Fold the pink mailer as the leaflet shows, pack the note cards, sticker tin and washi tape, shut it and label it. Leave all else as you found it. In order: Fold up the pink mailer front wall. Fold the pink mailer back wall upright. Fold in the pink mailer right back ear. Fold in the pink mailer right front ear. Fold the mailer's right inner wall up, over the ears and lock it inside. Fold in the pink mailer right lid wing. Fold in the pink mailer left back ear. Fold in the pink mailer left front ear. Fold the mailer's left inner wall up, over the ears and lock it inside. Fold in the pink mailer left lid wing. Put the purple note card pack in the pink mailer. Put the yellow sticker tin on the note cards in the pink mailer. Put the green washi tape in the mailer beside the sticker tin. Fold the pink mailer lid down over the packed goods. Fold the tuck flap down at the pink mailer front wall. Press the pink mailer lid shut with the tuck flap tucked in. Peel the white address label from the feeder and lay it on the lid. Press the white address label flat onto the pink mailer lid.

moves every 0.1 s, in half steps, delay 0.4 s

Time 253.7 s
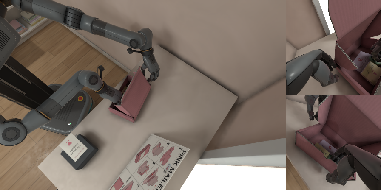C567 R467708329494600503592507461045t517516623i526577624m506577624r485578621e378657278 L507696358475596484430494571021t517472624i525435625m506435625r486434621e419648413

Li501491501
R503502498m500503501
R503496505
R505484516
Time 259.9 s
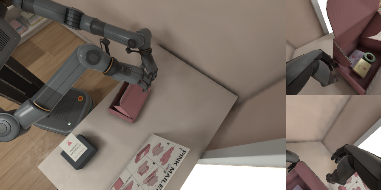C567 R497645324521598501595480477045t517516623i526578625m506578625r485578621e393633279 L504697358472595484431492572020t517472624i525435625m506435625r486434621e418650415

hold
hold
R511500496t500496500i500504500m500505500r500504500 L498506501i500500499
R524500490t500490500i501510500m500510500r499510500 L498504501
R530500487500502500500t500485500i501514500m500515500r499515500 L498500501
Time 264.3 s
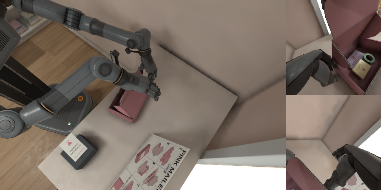C567 R504657320522597500595478476095t516491622i529601625m506604625r482603621e393636281 L503696357473595483431493572020t517472624i525436624m506435625r486434621e418651415

R458536520495506484500
R460542519495504484500 Li501491502
R463546517493504483500t501499500
R475538512495504487500
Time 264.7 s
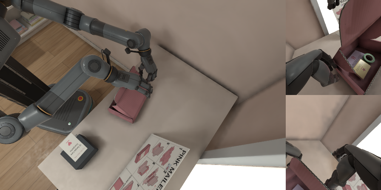C567 R494660325531595496592469474095t516491623i529601625m506604625r482603621e387643277 L503696357473595484431493572020t517472624i525435624m506435625r486434621e418651415

R491522508497502495500
L499522503i501491503
Rt501499499
hold
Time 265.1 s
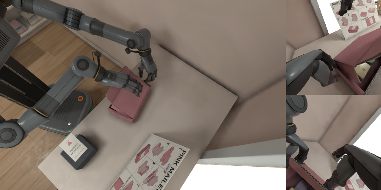C567 R485668329542590490586457473094t517491623i529601625m506604625r482603621e381651275 L503696357473595483431493572020t517472624i525435624m506435625r486434621e418651415

Li501490502
Rt501501500
R508506498t501502501 L499522503i501489501
R508508498t501503501
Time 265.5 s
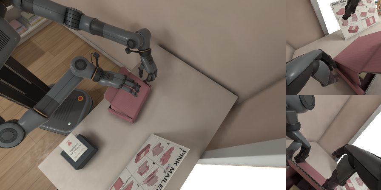C567 R484669329544589490585455473094t517492623i529601625m506604625r482603621e381652275 L503696357473595483431493572020t517472624i525436625m506435625r486434621e418651415

R506506499
Rt500501500
hold
hold
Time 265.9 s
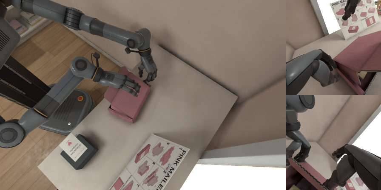C567 R485670329543589489585455472091t518494623i529601625m506604625r482603621e381652276 L503696357473595483431493572020t517472624i525435625m506435625r486434621e418651415

hold
Rt499499500 Li501489502
hold
hold
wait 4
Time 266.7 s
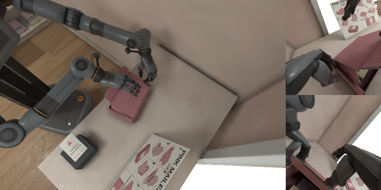C567 R485670329543589490585455472089t517497624i529601625m506604625r482603621e381652276 L503696357473595484431493572021t517472624i525435624m506435625r486434621e418651415

R498530501498502492500
R492558502494506485500e483522503
R492564502493506483500e484524505
R494560501493506483500e486522508
R496554500494506485500
R498546501495504487500t501499500
R500530500
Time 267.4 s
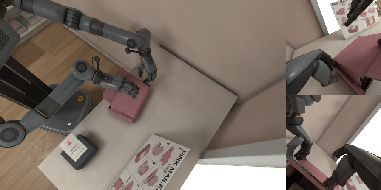C567 R483678329551585485580447472089t517497624i529601625m506604625r482603621e379655276 L503696357473595484431493572021t517472624i525435624m506435625r486434621e418651415

R503514501499500498500
R504506500
hold
L504502500501500502500
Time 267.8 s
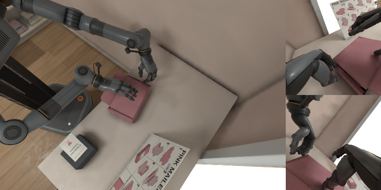C567 R482686329558579480574439472089t518496624i529601625m506604625r482603621e377659278 L503696357473595484431493572021t517472624i525434624m506435625r486434621e418651415

L503488501
L501478502503498501500
L499482503i500503500
L498490501i499509499
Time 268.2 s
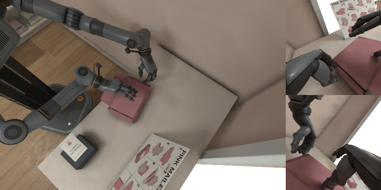C567 R482687329558579480574439472089t518496624i529601625m506604625r482603621e377659278 L503696357472595484431492572022t517472624i525432625m506435625r486434621e418651415

Li499509498
hold
Rt499499499 L502500499502502499500t500503500i500500499m500497500r500497500
L502496492504514495500t500508500i501492500m500491500r499492500
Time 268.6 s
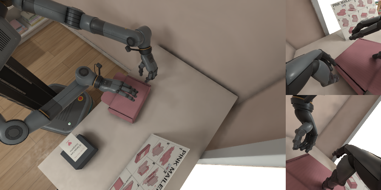C567 R482687329558579480574439472089t518497624i529601625m506604625r482603621e377659278 L503693358472595484430491571024t517472623i526429626m506435625r486434621e418650416

L503490485507524491500t500513500i501487500m500486500r499488500
L502488480509528488500t500516500i502484500m500484500r499484500
Rt500499500 L502490480509530488500t500518500i502483500m500483500r499485500
L503490482510530489500t500518500i502483500m500483500r498482500
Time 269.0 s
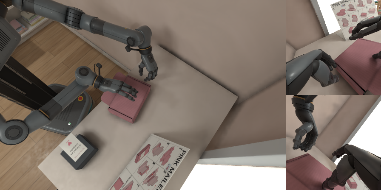C567 R482687329558579480574439472089t518497623i529601625m506604625r482603621e377659278 L504692357473595487433491574027t517475624i525431624m506431625r485431621e419649415

L505488481509530488500t500513500i501488500
L504490479509528488500
L500494477509528488500
L499498475507526489500
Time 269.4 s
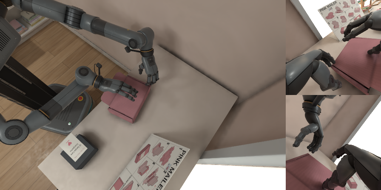C567 R483687329558579480574439472089t518496623i529601625m506604625r482603621e377659278 L505690354480598499451491587070t517496624i528410625m506410625r484411621e422643409

L497504472506524490500
L497506472504520491500
L496508474504516491500
L498504485501510495500
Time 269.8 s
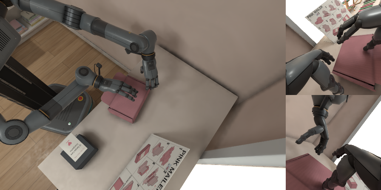C567 R483687329558579480574439472089t518496623i529601625m506604625r482603621e377659278 L505689349490599509469489595083t517503624i528404625m506404625r483404621e424638403

L497502495
L499500498500500500500
Rt499499500
L500500500
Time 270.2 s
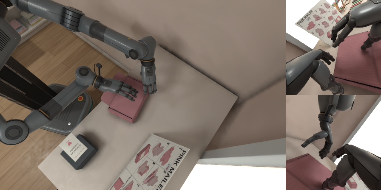C567 R483687329558579480574439472089t518497623i529601625m506604625r482603621e377659278 L505690344497599512481488597083t517503624i528404625m506404625r483404621e424636399

hold
hold
hold
hold
hold
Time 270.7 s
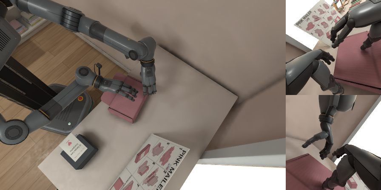C567 R483687329558579480574439472089t518497623i529601625m506604625r482603621e377659278 L505690344497599512481488597083t517503624i528404625m506404625r483404621e424637399

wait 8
L498510501
L497518502
L498522504
L498520504
L498512501
hold
Rt500499500
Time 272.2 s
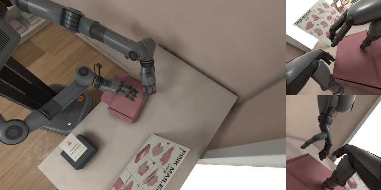C567 R483687329558579480574439472089t518497623i529601625m506604625r482603621e377659278 L504692344497599512481488597083t517503624i528404625m506404625r483404621e423638399

L500504500
hold
hold
hold
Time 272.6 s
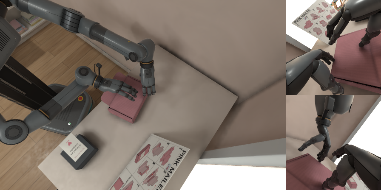C567 R482687329558579480574439472089t517497624i529601625m506604625r482603621e377659278 L504694344497599511481488597083t517503624i528404625m506404625r483404621e423638399

L500508500
L500512500
L498514501i500499500
L498516501
hold
Rt501499500 L498518501i500498500
hold
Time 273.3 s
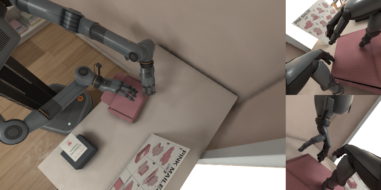C567 R482687329558579480574438472089t517496624i529601625m506604625r482603621e377659278 L504694344498599510481489598082t517503624i528405625m506404625r483404621e423638399

hold
L498520501
Li500497500
Rt500499500
Rt499496500 Li500497499
Rt499495500
R490498506t499495499 Li500497499
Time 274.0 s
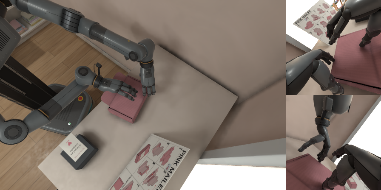C567 R482687330558579480574438472090t518496624i529601625m506604625r482603621e377659278 L504694344498600509481491598082t517503624i528405625m506404625r483404621e423638399

R471492514499500503500t499497499
R463488520t499499500
R461484521499502503500 Li500496500
R465496519
R470512516e494508501 Li500496499
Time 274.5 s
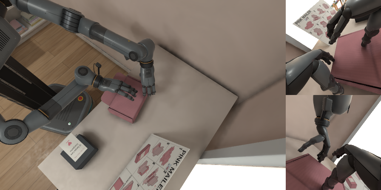C567 R480686331558579480574439472095t517491623i529601625m506604625r482603621e376660278 L504695344498600509481491598082t517503624i528404625m506404625r483404621e423639399

R477530511t501500500
R483544507
R491554505t501497499
R496556505
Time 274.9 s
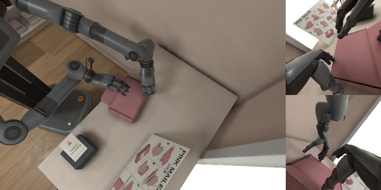C567 R471684335557580479574439472094t516491623i529601625m506604625r482603621e374662278 L504694345498600509481491598082t517503624i528404625m506404625r483404621e423639399

R500542500t500496499 Li500496500
Rt500496499
hold
hold
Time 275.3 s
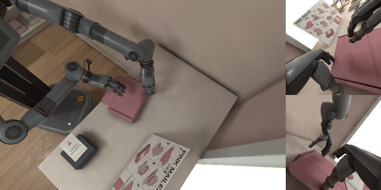C567 R467693337557580479574439472093t517492623i529601625m506604625r482603621e371665280 L504695344498600509481490598083t517503624i528404624m506404625r483404621e423639399

R501520497
R498534497e497502499 Li500495499
R500540496
R506534494
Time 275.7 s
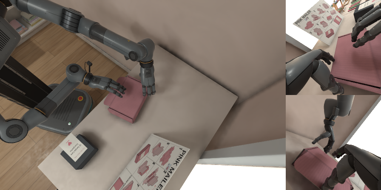C567 R467696337557580479575440472095t517491623i529601625m506604625r482603621e371666280 L504694345498600509481491598083t517503624i528404625m506404625r483404621e423639399

R515516494
R522498490t500502501
R523488489t500503501
R524484486501500502500t500506502i500498500m500499500r500495500 Li500496499
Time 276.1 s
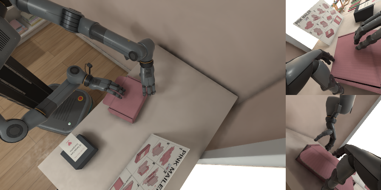C567 R466702337557580479575440472096t517487622i529601625m506604625r482603621e370667281 L504694345498600509480491598083t517503624i528404625m506404625r483404621e423639399

R524482486t500515504i500494502m500496501r501494500 Li500499499
R522482487t500523504i499490502m500493500
Rt500515503i500494501m500495500 L495520499i500504501
R509500492t500501500i500499500m500499500 Li499507502
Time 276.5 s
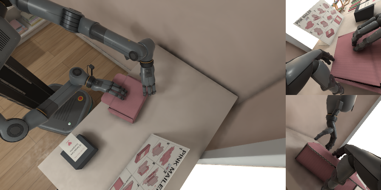C567 R469701336557580479575440472096t517488622i529601625m506604625r482603621e371665281 L505695345498600509480491597085t517503624i528400624m506404625r483404621e423639399

R508504493499500503500t499492498i501503499m500503500 L494520501i499509502
Rt500492498i501504499m500504500 L494522501i499511503
Rt500490497i501508498m500504499r500505500 Li499511503
Rt500491498 L495522503508502502500i499512503
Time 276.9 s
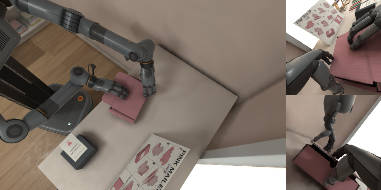C567 R472698335557580479574439472074t517505626i528593627m506598625r483598621e372665280 L505695344498600509479491597087t517503624i529396623m506404625r483404621e423639398

Rt499492498r500504500 Li499512502
Rm500501500r500502500 Li499513502
R504502495
R495498499t500502500 Li499514502
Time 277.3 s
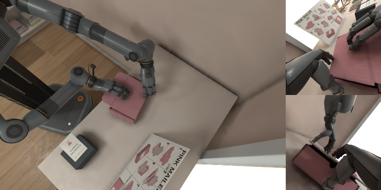C567 R472698335556580479575440472092t517493623i528600625m506602625r483600621e372664280 L505695344499600508480492598085t517503624i529399624m506404625r483404621e423639399

R485492502
R478488506t500503501e495498491 Li499513502
R476482510 Li499512501
R476474514t500502501 L503522512
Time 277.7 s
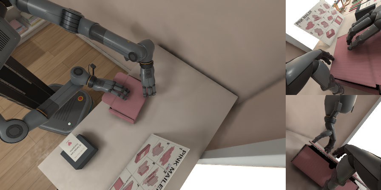C567 R471697335556580479575440472096t517486621i529602625m506603624r482603621e372665280 L504694343499600508480492598084t517503624i528401624m506404625r483404621e423639399

R476466514
R484454512
R492448507
R503448501e513486495 Li499508502
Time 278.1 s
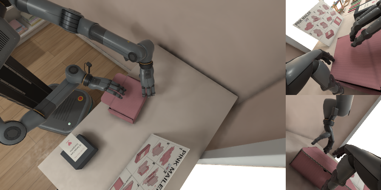C567 R465693336556580479575440472096t517489622i529602625m506603624r482603621e370665278 L504694343498600508481492598082t517503624i528405625m506404625r483404621e423639398

R515450494e517482493 Li499507502
R527464487e515484494 L502522508i499506502
R535478484e513486495 Li499505501
R526490489
